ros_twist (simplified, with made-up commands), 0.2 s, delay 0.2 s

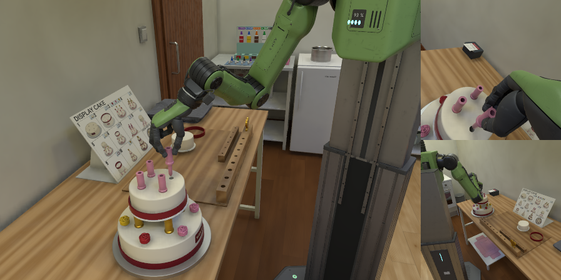R 472 -322 289, 3 1 -100, 76 -65 2, 10, tips 15 33 124, 25 57 126, 7 59 125, -10 43 56. Base. Camera 918 271 676, -64 -63 -44, -69 72 -3

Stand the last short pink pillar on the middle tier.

twist: {linear: {x: 0.000, y: 0.000, z: 0.000}, angular: {x: 0.00, y: 0.00, z: 0.00}}
gripper: {position: 0.000}
thumb: {thumb_x: 0.000, thumb_y: 0.000, thumb_z: 0.000}
index: {index_x: -0.003, index_y: -0.006, index_z: -0.001}
middle: {middle_x: 0.000, middle_y: 0.000, middle_z: 0.000}
ring: {ring_x: 0.000, ring_y: 0.000, ring_z: 0.000}
cmd_vel: {linear: {x: 0.000, y: 0.000}, angular: {z: 0.00}}
